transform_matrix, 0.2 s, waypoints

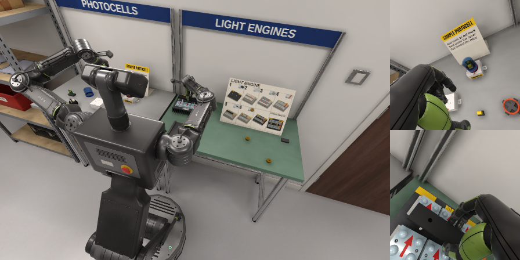R 698 -46 93, 3 1 -100, 100 1 3, 28, tips 16 25 124, 24 68 126, 6 68 125, -10 43 56, -22 41 51. L 380 333 333, -1 0 -100, -95 -32 1, 36, tips 15 -12 124, 15 -82 125, 6 -43 74, -10 -40 66, -22 -39 59. Base. Camera -374 -373 870, 69 17 -70, 29 -96 5
right matrix: -0.013 1.000 0.026 0.698 1.000 0.013 0.008 -0.046 0.008 0.027 -1.000 0.093; gripper: 0.028; thumb: 0.016 0.025 0.124; index: 0.024 0.068 0.126; middle: 0.006 0.068 0.125; ring: -0.010 0.043 0.056; little: -0.022 0.041 0.051
left matrix: 0.318 -0.948 -0.006 0.380 -0.948 -0.318 -0.004 0.333 0.002 0.006 -1.000 0.333; gripper: 0.036; thumb: 0.015 -0.012 0.124; index: 0.015 -0.082 0.125; middle: 0.006 -0.043 0.074; ring: -0.010 -0.040 0.066; little: -0.022 -0.039 0.059
base: 0.000 0.000 0.000

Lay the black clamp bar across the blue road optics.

right matrix: -0.014 1.000 0.026 0.697 1.000 0.014 0.009 -0.046 0.008 0.027 -1.000 0.088; gripper: 0.013; thumb: 0.018 0.043 0.119; index: 0.023 0.058 0.123; middle: 0.006 0.060 0.122; ring: -0.011 0.042 0.056; little: -0.021 0.041 0.052
left matrix: 0.318 -0.948 -0.006 0.380 -0.948 -0.318 -0.002 0.333 0.000 0.007 -1.000 0.333; index: 0.015 -0.081 0.125; middle: 0.006 -0.044 0.074; little: -0.021 -0.039 0.060
